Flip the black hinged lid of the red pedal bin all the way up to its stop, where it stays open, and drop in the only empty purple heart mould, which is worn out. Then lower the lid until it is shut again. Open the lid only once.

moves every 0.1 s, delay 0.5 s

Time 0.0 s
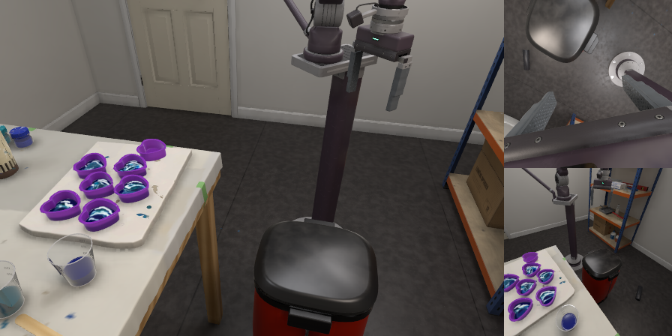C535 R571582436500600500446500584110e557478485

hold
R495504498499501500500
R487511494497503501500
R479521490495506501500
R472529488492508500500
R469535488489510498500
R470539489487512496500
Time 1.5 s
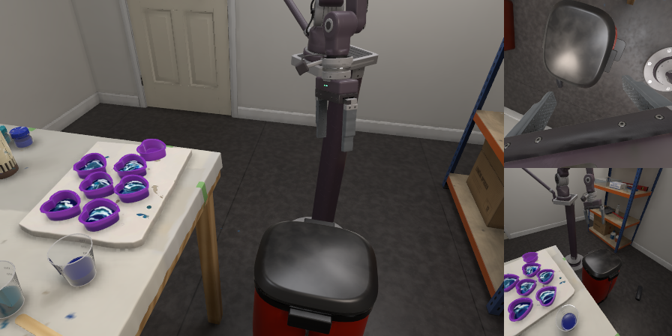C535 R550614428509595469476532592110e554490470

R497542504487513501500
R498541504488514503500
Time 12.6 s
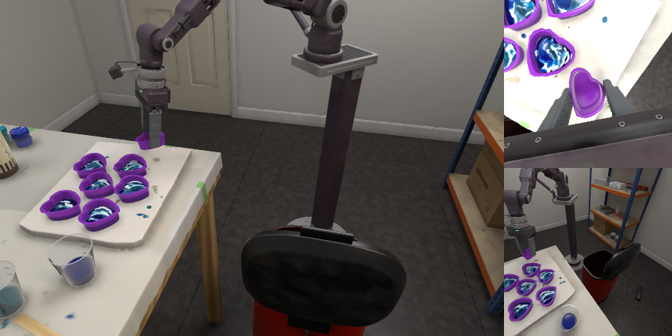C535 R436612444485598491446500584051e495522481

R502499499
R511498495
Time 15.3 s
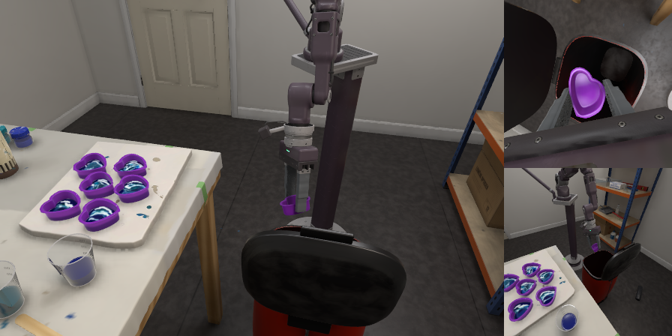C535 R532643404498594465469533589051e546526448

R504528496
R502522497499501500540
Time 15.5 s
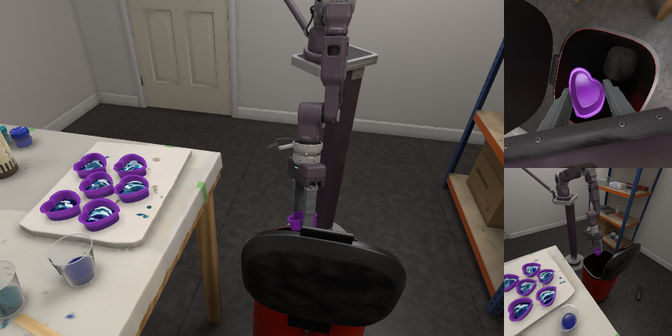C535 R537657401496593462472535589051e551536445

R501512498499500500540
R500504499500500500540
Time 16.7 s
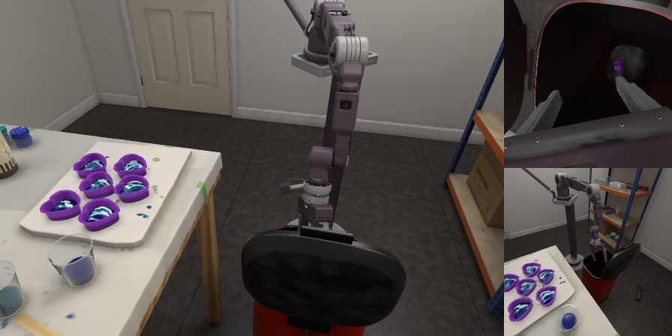C535 R541676398493591460474537589100e557557443

R500488499499501500497
R499474498498502500500
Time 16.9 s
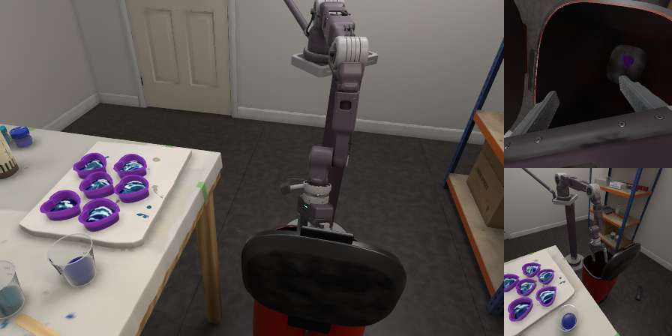C535 R541676398493591460474537589101e557557443

R498460495495504499500e498463500
R498450492492506498500
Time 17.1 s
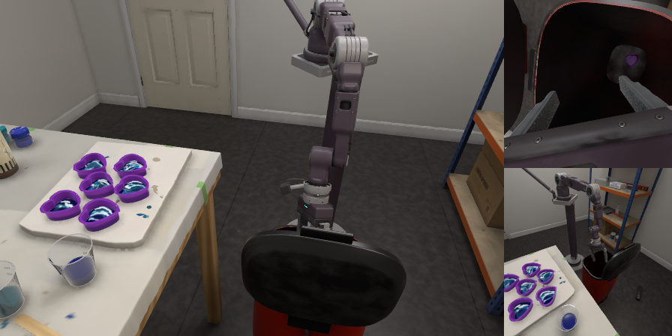C535 R541676398493591460474537589101e557557443

R498445489489508498500
R496444485487510498500
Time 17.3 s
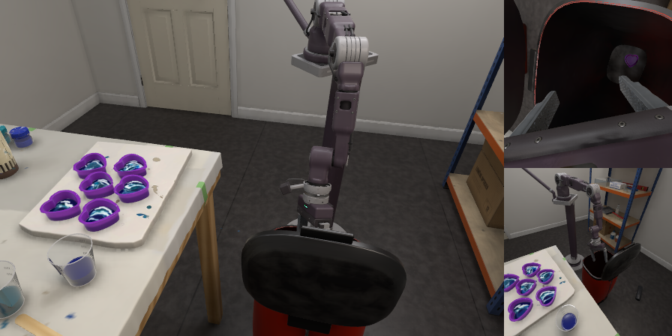C535 R541674398493591459474538589101e557555443

R495445482486511497500
R495444480485510496500
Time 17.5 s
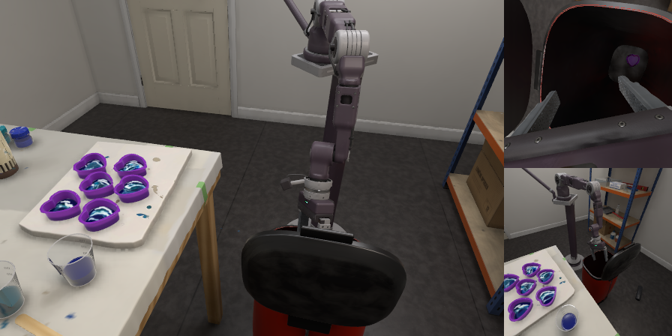C535 R540669398492590458476539589098e556547443

R495445477485510496500
R493445474485510495500e496471511
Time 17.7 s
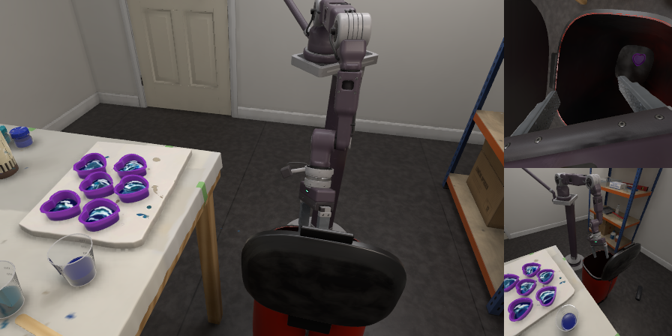C535 R540654395491586450482548586098e555537444

R492448469486508495500
R492453465487507496500
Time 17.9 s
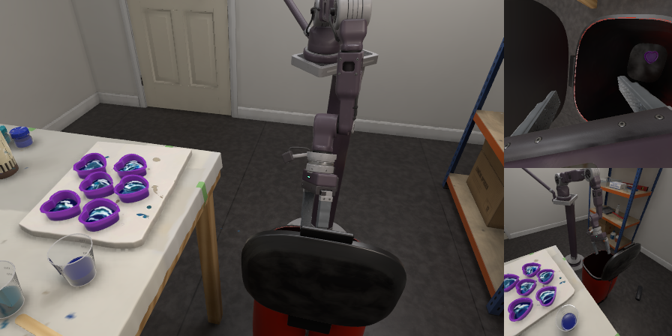C535 R539642392488581442490557582098e554529446

R490463460489506496500
R490477457492504497500
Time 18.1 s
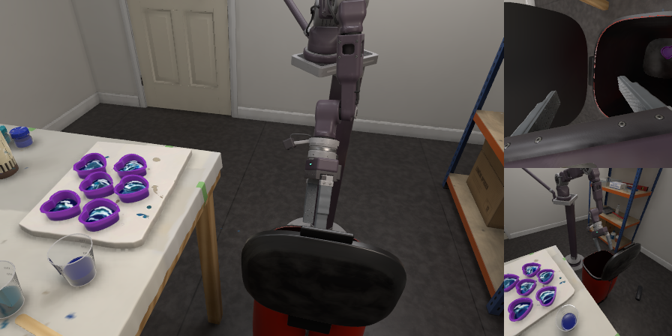C535 R538631387487575435498565576098e552522448

R490494459495502499500
R492509466
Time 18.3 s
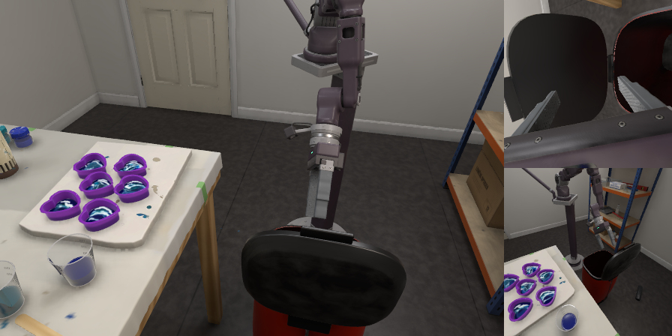C535 R537622383485570430504571570098e551516451

R494516476499500500500
R496517483
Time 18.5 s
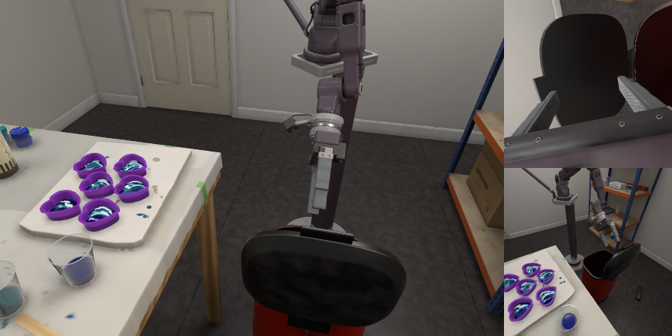C535 R535611373484563424510577562098e551515452

R497516488
R498515490
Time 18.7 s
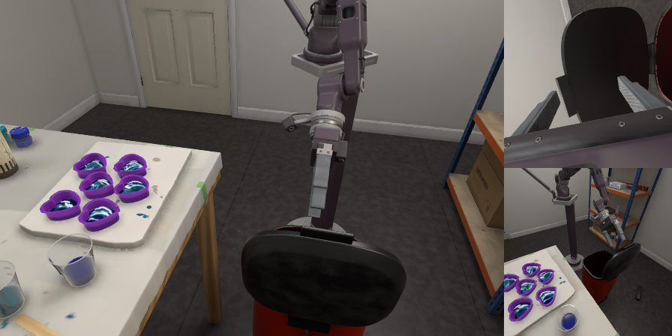C535 R532609364483561422513580559098e552518450

R499509494
hold
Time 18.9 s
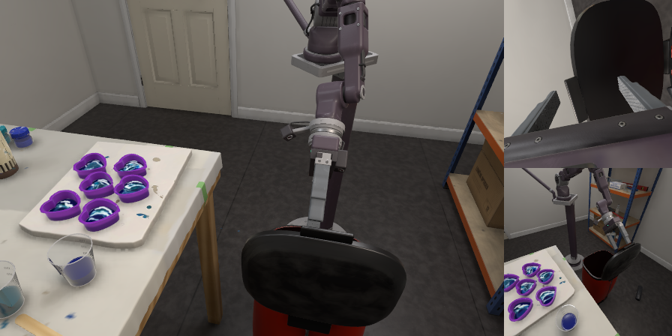C535 R531612359483560422513580559098e553524448

hold
hold
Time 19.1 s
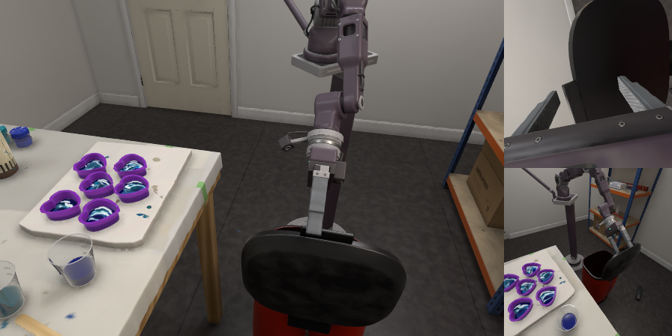C535 R531616355483560422513580559098e553529446

R501500507497500501500
R503499515494500502500
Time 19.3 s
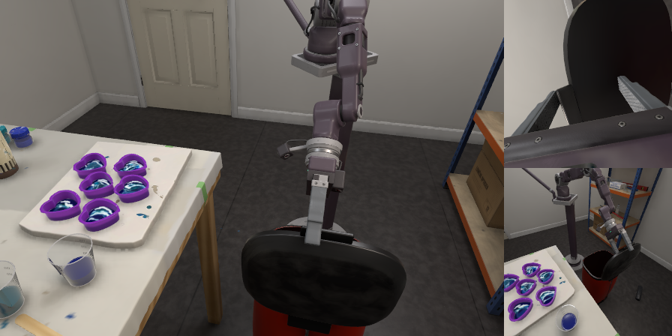C535 R530618354483560422513580559098e554532445

R504498519492500502500
R505499519491500502500
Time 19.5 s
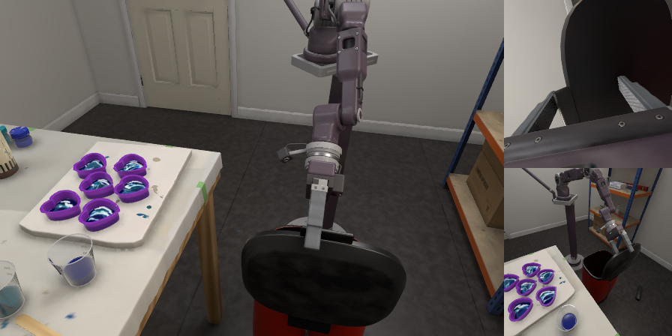C535 R530618354483560422513580559098e554532445

R505500520491500502500
R505501521491500502500
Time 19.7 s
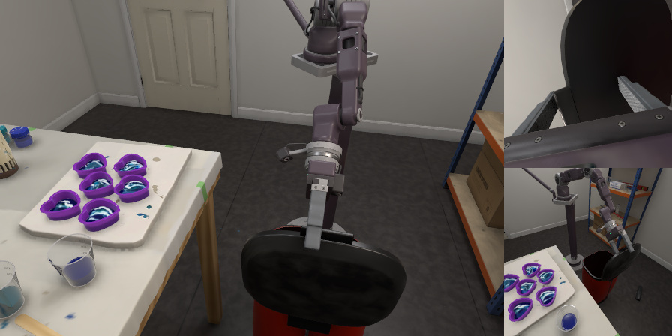C535 R531618356482558420512582556098e552531446

R505502522492500502500
R505504523492500502500e500510497
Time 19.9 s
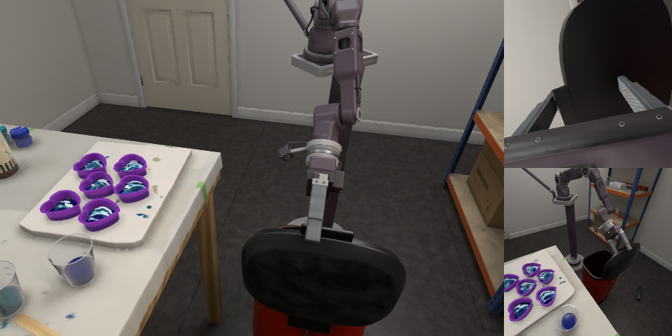C535 R532617360482552416511586551098e549529446

R506506525493500501500e502512497
R506508527496500501500
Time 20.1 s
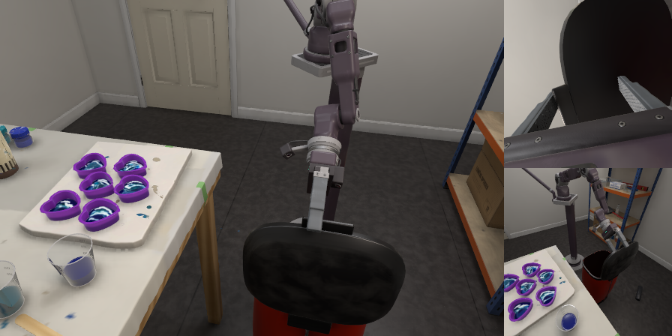C535 R532617363481547414510588546098e546530447

R507512532502500500500
R508516538508500498500
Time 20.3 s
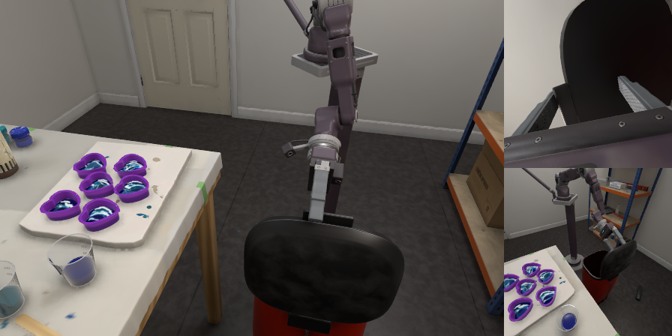C535 R533617368480540411508592539098e545531447

R510520544511500497500
R510522546511500498500
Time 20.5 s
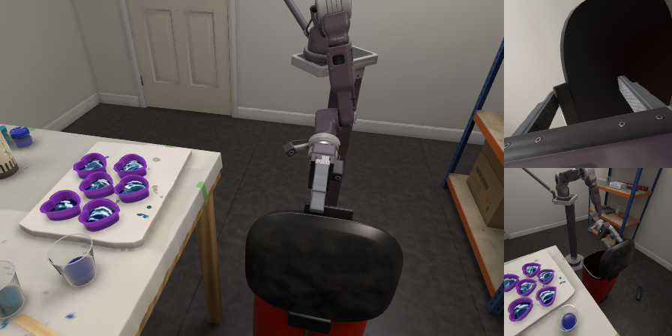C535 R535617373480534408507594533099e545534446

R510526545511500498500
R509531543511500498500
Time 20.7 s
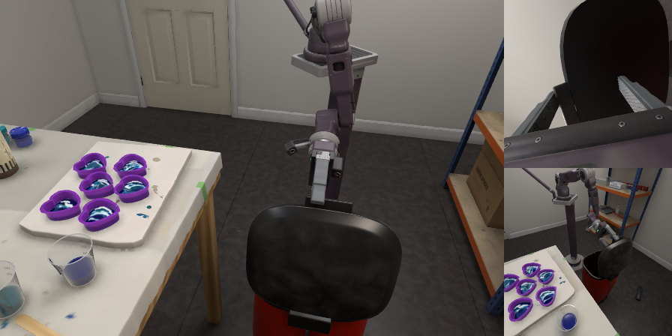C535 R537620382480535408507594534099e545535446

R509536540510501498500e505523496
R508539537509500498500e505529496
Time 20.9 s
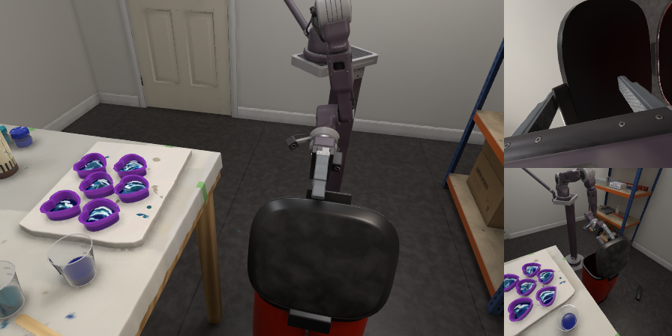C535 R538623389481540410509592539098e545534446

R507542533509500498500
R507544530509500498500
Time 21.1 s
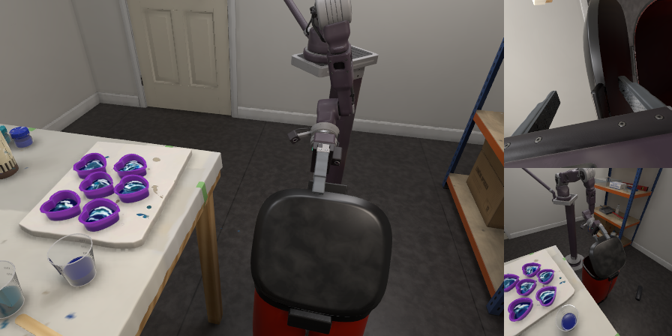C535 R541630401482549415510587548098e545536445

R506543525508500498500
R505541521506500499500
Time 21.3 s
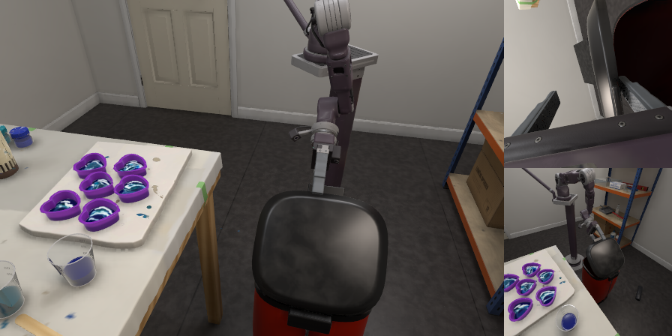C535 R543637409482555418512584553098e546541445

R503536515505500499500
R502531510504500499500e503524503
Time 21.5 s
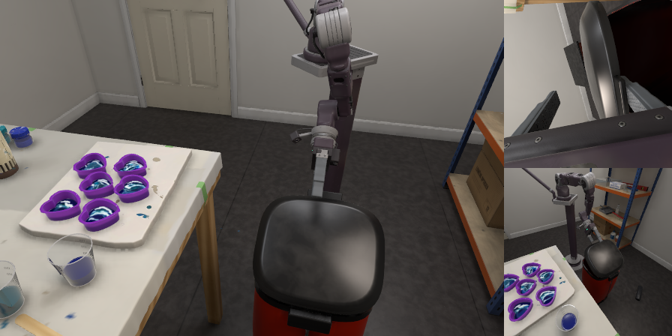C535 R544647415483560422513580558098e547548444

R501525507504500499500
R501519505
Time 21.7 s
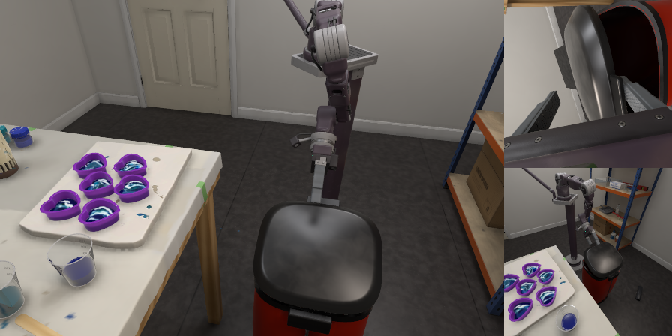C535 R545656420484564425514577562098e546556444

R500514503502500500500
R500510501
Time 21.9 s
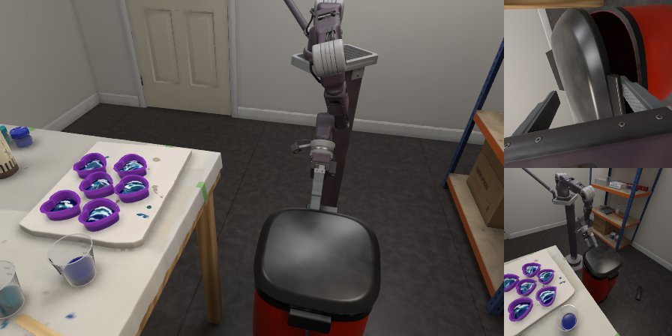C535 R546663423484566426514575564098e546563445

R500507501501500500500
R500504500501500499500
